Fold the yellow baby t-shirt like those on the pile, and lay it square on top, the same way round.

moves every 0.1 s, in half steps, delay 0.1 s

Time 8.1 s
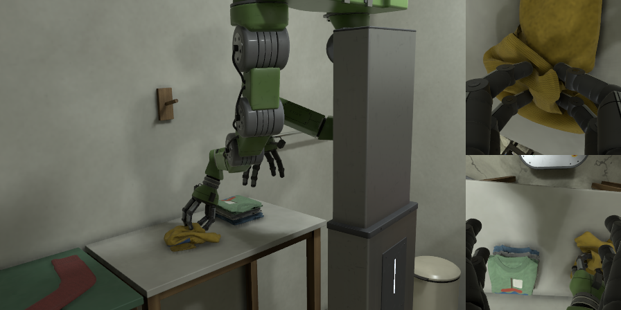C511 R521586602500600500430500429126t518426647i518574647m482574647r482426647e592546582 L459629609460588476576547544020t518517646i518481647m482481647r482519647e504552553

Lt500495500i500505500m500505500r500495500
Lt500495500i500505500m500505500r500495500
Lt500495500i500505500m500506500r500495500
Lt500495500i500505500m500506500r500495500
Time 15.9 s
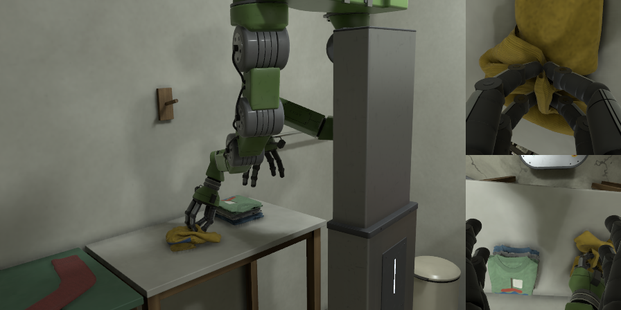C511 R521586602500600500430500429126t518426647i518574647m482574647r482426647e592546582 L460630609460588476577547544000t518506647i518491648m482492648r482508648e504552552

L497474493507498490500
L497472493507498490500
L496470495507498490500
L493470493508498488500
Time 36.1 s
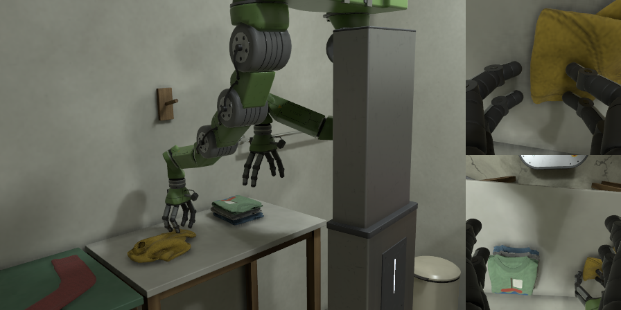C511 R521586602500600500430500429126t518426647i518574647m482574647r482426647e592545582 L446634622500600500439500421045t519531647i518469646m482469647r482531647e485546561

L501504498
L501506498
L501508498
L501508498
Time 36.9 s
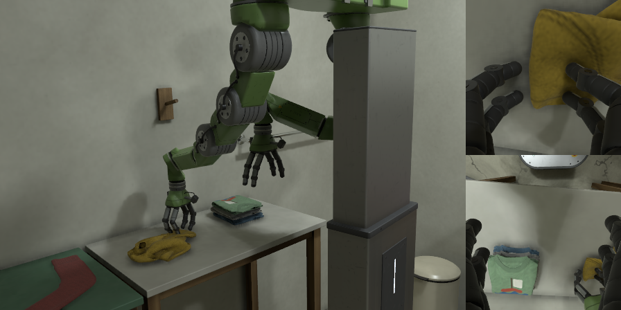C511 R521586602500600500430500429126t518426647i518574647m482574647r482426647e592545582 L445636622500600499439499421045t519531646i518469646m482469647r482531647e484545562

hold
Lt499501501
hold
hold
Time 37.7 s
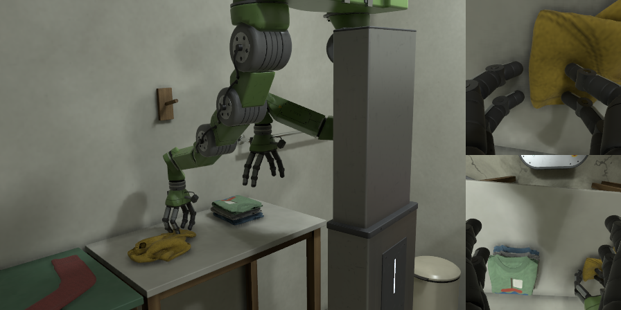C511 R521586602500600500430500429126t518426647i518574647m482574647r482426647e592546582 L445636622500600499439499421041t518529647i518472646m482471646r482528647e484546562

Lt500483494i500522492m500522492r500478492
L502502497t500494500i500506500m500506500r500494500
L502502497t500500503i500498504m500500503r500500503
L501502498t500501503i500495504m500498503r500502503
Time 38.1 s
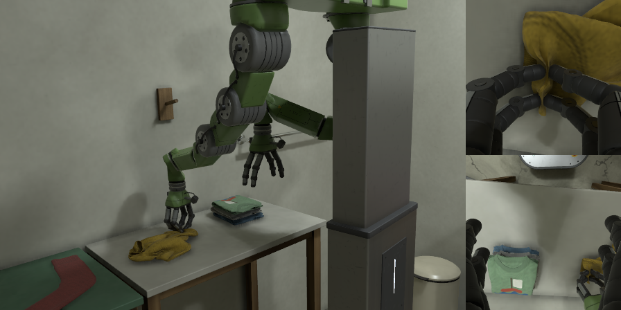C511 R521586602500600500430500429126t518426647i518574647m482574647r482426647e592546582 L445636622500600499439500421001t518511642i518494640m482491641r482508640e484546562

L503504499m500498502r500502502
Lt500502502i500497502m500498502r500502502
Li500497502m500498502r500503502
Lt500504502i500495502m500496501r500505502
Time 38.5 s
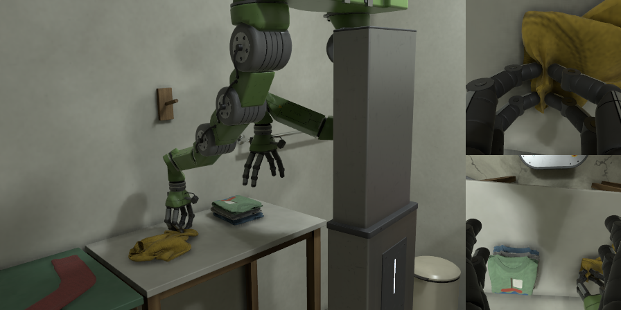C511 R521586602500600500430500429126t518426647i518574647m482574647r482426647e592545582 L445636622500600499439500421006t518512644i518489644m482489645r482510644e484545562

Lt500509502i500491502m500491501r500510502
Lt500512502i500488501m500488501r500512501
Lt500513502i500490501r500510501
Lt500513503
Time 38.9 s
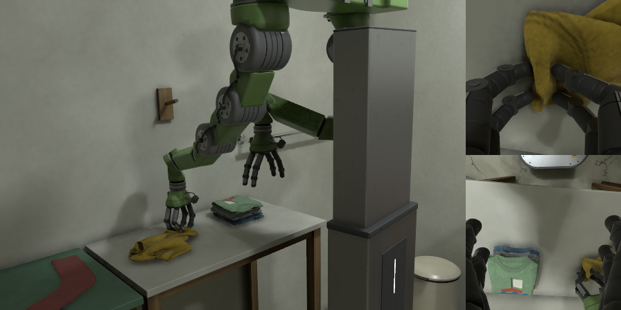C511 R521586602500600500430500429126t518426647i518574647m482574647r482426647e592546582 L446636623500600499439500421020t518516644i518480646m482479646r482520646e484545562

L500504493t501512503
Lt501511503
Lt500504502i500503500m500502500r500498500
Lt500497500i500509498m500509498r500491498
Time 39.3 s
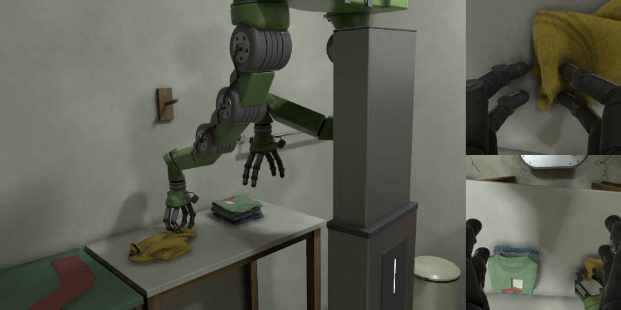C511 R521586602500600500430500429126t518426647i518574647m482574647r482426647e592546582 L446636622500600499439500421031t519524646i518476646m482476646r482524646e484545562

Lt500484495i500525490m500525490r500474490
L502504497t500473488i500538479m500538479r500462479
Lt500473488i500534480m500534480r500466480
Lt500482492i500522488m500525487r500475486
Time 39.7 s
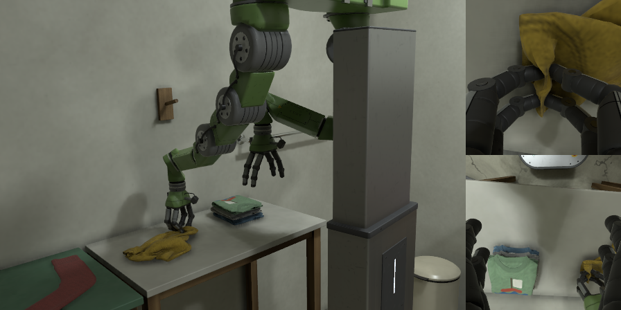C511 R521586602500600500430500429126t518426647i518574647m482574647r482426647e592546582 L445637622500600499439500421000t519511642i518495640m482492641r482507641e484545562

L501502498t500486495i500518492m500521491r500480491
Lt500490497i500514495m500516494r500484494
Lt500493498i500509497m500511496r500488496
L501504498t500496499i500505499m500507498r500493498
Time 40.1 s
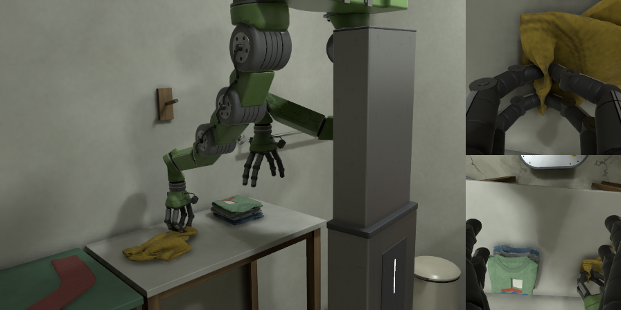C511 R521586602500600500430500429126t518426647i518574647m482574647r482426647e592545582 L445636622500600499439500421000t519510643i518494642m482492643r482508643e484545562

Lt500495499i500506499m500508498r500492498
Lt500493498i500509497m500511496r500489496
Lt500489496i500514494m500516493r500484493
Lt499479489i500526484m500529482r500471482
L502504497t499475486i500531479m500534477r500466477
Lt500474485i500533477m500535475r500465475
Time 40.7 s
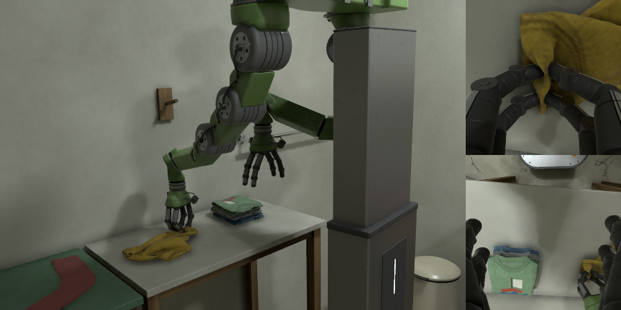C511 R521586602500600500430500429126t518426647i518574647m482574647r482426647e592546582 L445636622500600499439500421000t519510644i518494643m482492644r482508644e484545562

hold
L503502499r500464475
hold
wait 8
L502492497500496500500
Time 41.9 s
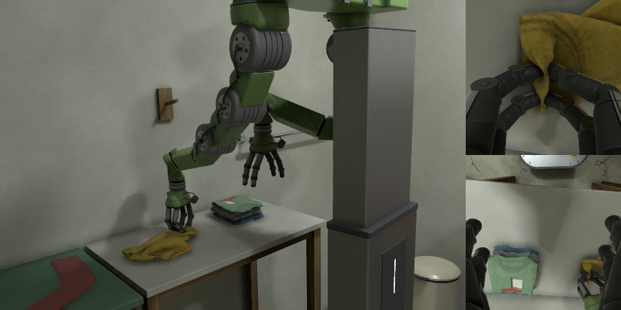C511 R521586602500600500430500429126t518426647i518574647m482574647r482426647e592545582 L445636622500600499439500421000t519510644i518494643m482492644r482507644e484545562

L502484494502494501500
L502474494502490501500
L500462493502486501500
L500454493500486500500
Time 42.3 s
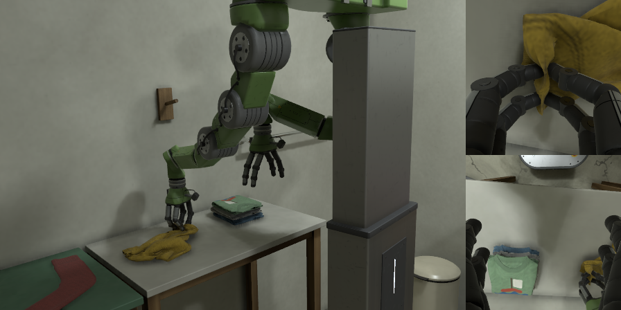C511 R521586602500600500430500429126t518426647i518574647m482574647r482426647e592546582 L445632621500600500443500418000t519509644i518494643m482492644r482507644e486547559

L501456491500486500500
L500456493500486500500
L499458490500486500500
L498454489503484499500
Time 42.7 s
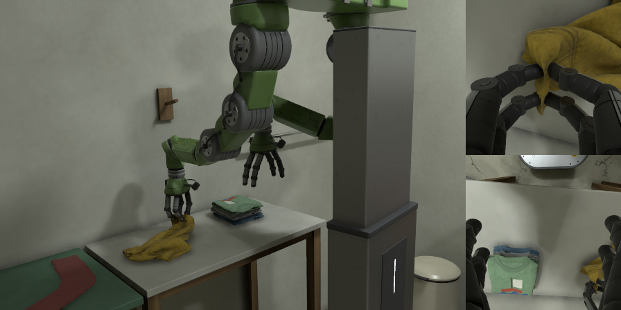C511 R521586602500600500430500429126t518426647i518574647m482574647r482426647e592545582 L445623620499600500452500412000t519509644i518494643m482492644r482507644e487548556

L498452484506482499500
L498448477507480500500
L497448472509478501500
L497446472510478499500
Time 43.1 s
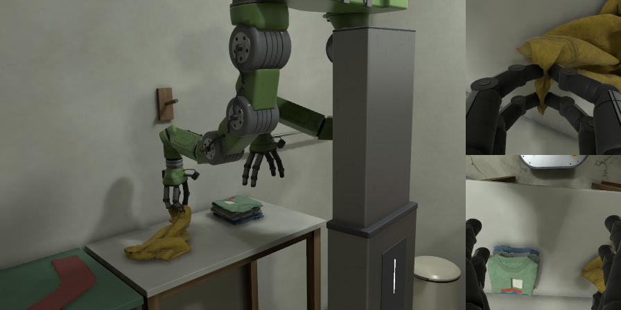C511 R521586602500600500430500429126t518426647i518574647m482574647r482426647e592545582 L445613616499600505465504407000t519509644i518494643m482492643r482507644e489549551

L497446472510476499500
L494446472510476499500
L497448472510478499500m500535476
L497446472510478499500
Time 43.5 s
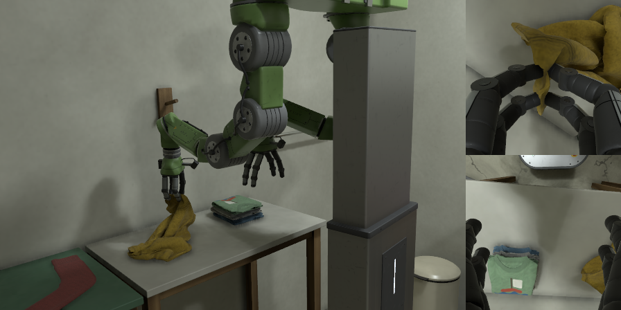C511 R521586602500600500430500429126t518426647i518574647m482574647r482426647e592545582 L443601611497599513481512403000t519509644i518494643m482492643r482507644e492550543

L497446472509476501500
L497446472511476502500
L497446472512478501500
L497446472510478499500
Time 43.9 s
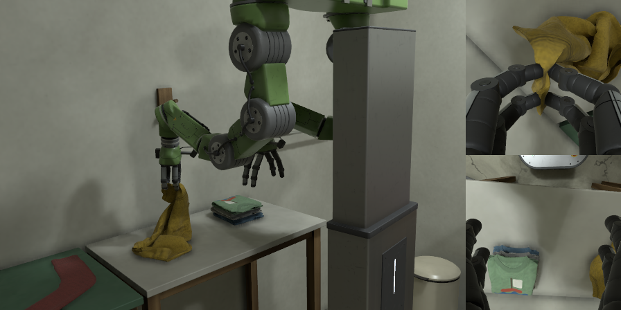C511 R521586602500600500430500429126t518426647i518574647m482574647r482426647e592545582 L443590605494598520498520402000t519509644i518494643m482493643r482507644e495550537

L496446473510478499500
L498448474512478501500
L499448476514480500500e513500477
L501450477518484502500e514502476
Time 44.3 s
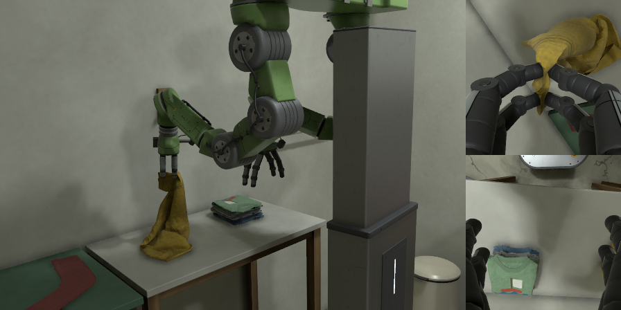C511 R521586602500600500430500429126t518426647i518574647m482574647r482426647e592545582 L442579600490596527513528405000t519509644i518494643m482493643r482507644e497548532

L502452479521486502500e515502474
L503452481521488502500e517500475
L503452481521488502500e517502475
L502452482521486502500e518502476
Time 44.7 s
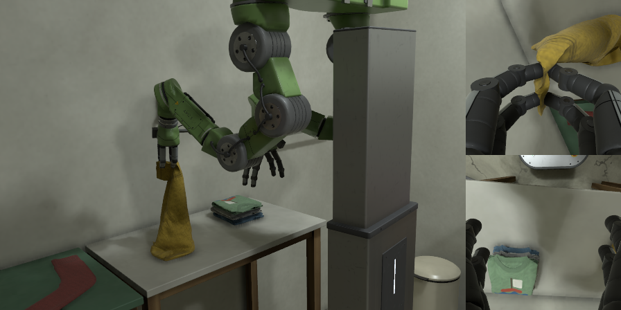C511 R521586602500600500430500429126t518426647i518574647m482574647r482426647e592546582 L442568596485591540522542412000t519509644i518494643m482492643r482507644e501549527

L501452481521486502500i500534476e518502476
L503452481522486503500e520502477
L503452481522486503500e520502477
L503452481521488502500e518502481
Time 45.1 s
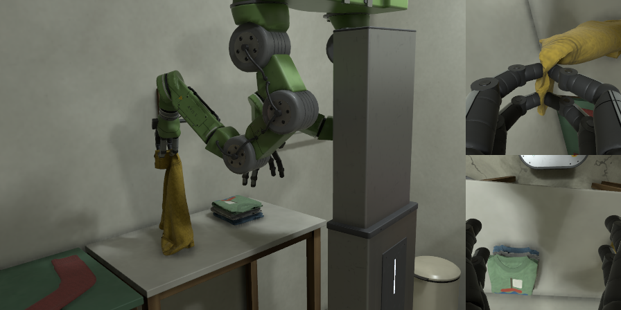C511 R521586602500600500430500429126t518426647i518574647m482574647r482426647e592546582 L442558593479583552530556423000t519509644i518494643m482493643r482507644e505549522

L503452481521488502500e517502482
L502452482522486503500e519502482
L502452482522486503500e519502482
L503452481522488503500
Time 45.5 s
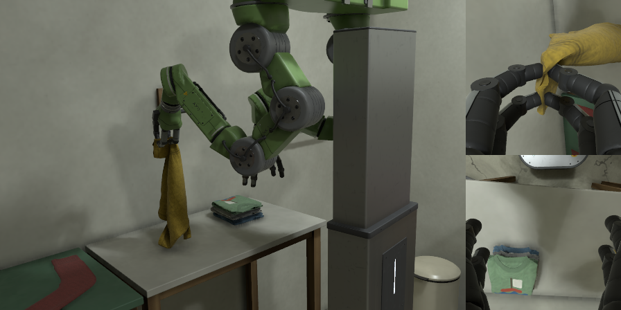C511 R521586602500600500430500429126t518426647i518574647m482574647r482426647e592546582 L442548589472574562536568436000t519509644i518494643m482493643r482507644e509549518

L503454481521488502500m500535475
L503460485517490499500
L502472489512492501500
L502484494506496502500
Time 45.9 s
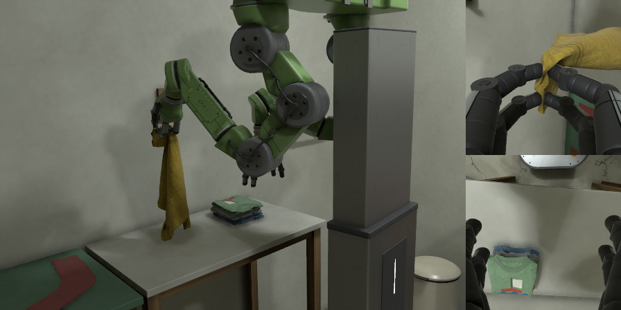C511 R521586602500600500430500429126t518426647i518574647m482574647r482426647e592546582 L442539586466565569540576448000t519509644i518494643m482493643r482507644e513549515

hold
hold
hold
hold
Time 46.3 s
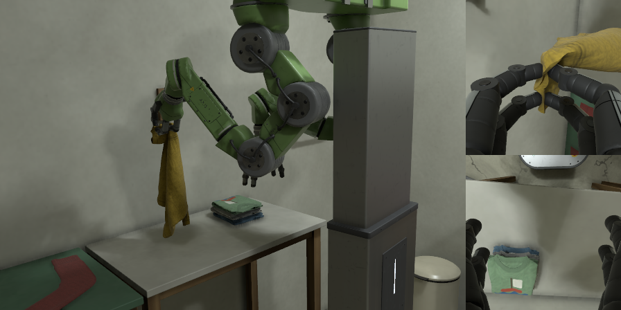C511 R521586602500600500430500429126t518426647i518574647m482574647r482426647e592546582 L442537586465563569540577450000t519509644i518494643m482493643r482507644e513550515

Lr500464474
hold
hold
hold
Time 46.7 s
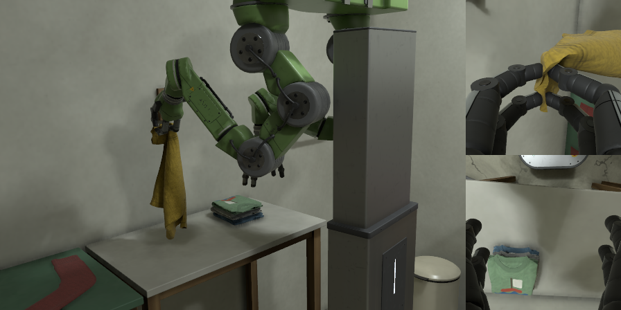C511 R521586602500600500430500429126t518426647i518574647m482574647r482426647e592546582 L442538586465563569540577450000t519509644i518494643m482493643r482507644e513550515

hold
hold
hold
hold
